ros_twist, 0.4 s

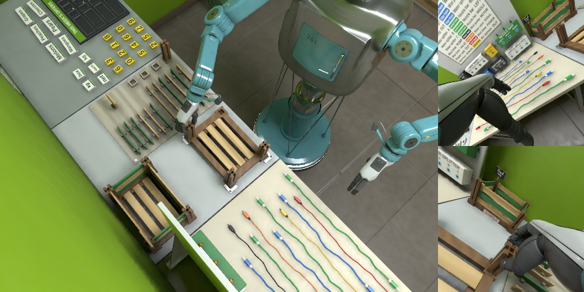R 616 -226 120, 6 14 -99, 99 -16 4, 22, tips 13 27 124, 24 64 125, 6 64 125. L 405 389 220, 0 0 -100, -100 0 0, 96, tips 15 12 123, 21 -106 124, 4 -106 125. Base. Camera 1031 268 1476, -29 -24 -92, -64 77 0

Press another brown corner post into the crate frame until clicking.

right_twist: {linear: {x: 0.001, y: 0.000, z: -0.041}, angular: {x: 0.05, y: -0.01, z: -0.02}}
right_gripper: {position: 0.007}
right_thumb: {thumb_x: 0.003, thumb_y: 0.000, thumb_z: 0.002}
right_index: {index_x: 0.000, index_y: 0.000, index_z: 0.000}
right_middle: {middle_x: 0.000, middle_y: 0.000, middle_z: 0.000}
left_twist: {linear: {x: 0.000, y: 0.000, z: 0.000}, angular: {x: 0.00, y: 0.00, z: 0.00}}
left_gripper: {position: 0.096}
left_thumb: {thumb_x: 0.000, thumb_y: 0.000, thumb_z: 0.000}
left_index: {index_x: 0.000, index_y: 0.000, index_z: 0.000}
left_middle: {middle_x: 0.000, middle_y: 0.000, middle_z: 0.000}
cmd_vel: {linear: {x: 0.000, y: 0.000}, angular: {z: 0.000}}
